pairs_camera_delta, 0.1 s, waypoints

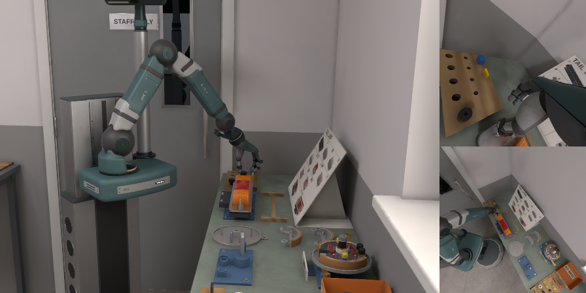R 112 93 1989, -2 97 23, 89 -9 44, 44, tips 20 19 124, 24 78 126, 6 77 125. Base. Camera 627, 1 -97 -23

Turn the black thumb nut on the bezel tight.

position x=+24 y=+2 z=-1 rotation rx=+0.5 ry=+1.7 rz=+0.3 grip=-4 thumb thumb_x=-20 thumb_y=+3 thumb_z=-3 index index_x=+0 index_y=+0 index_z=+0 middle middle_x=+0 middle_y=+1 middle_z=+0 | base forward=+0 left=+0 turn_left=+0.1
